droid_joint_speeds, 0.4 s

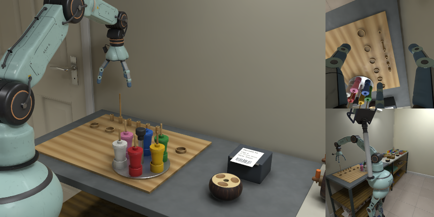R joints -11 43 63 0 69 57, 620 121 217, 1 1 -100, 70 -72 0, 142, tips 0 -80 147, 69 40 147, -69 40 147. Torso joints 317. Base. Camera -617 -914 683, 79 51 -35, 55 -84 1

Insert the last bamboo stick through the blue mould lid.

[-0.01, 0.06, -0.06, 0.00, 0.01, -0.04, 0.13, 0.000, 0.032, 0.000, -0.029, -0.015, 0.000, 0.024, -0.016, 0.001, 0.000, 0.000, 0.000, 0.000]
